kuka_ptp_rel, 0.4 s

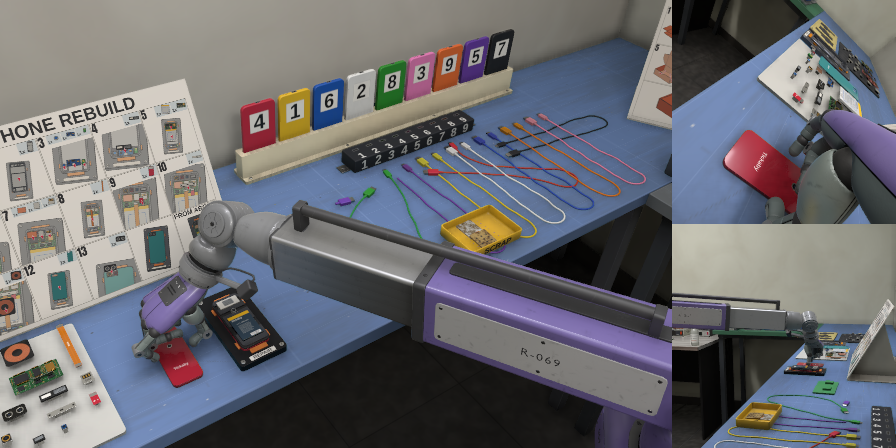R joints 14 85 193 35 -69 -71, 763 -73 8, 0 -1 -100, 66 75 0, 26, tips 16 17 107, 16 80 106, 6 36 87, -9 31 78, -19 32 70. Torso joints 592. Base. Camera 363 553 851, 18 -75 -63, -96 -26 3

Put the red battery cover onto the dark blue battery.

PTP_REL {A1 0.04, A2 -0.45, A3 0.1, A4 0.11, A5 0.35, A6 -0.31}
GRIP(26.2)
SET_thumb({thumb_x 0.0, thumb_y 1.1, thumb_z -0.5})
SET_index({index_x 0.4, index_y -1.1, index_z -0.6})
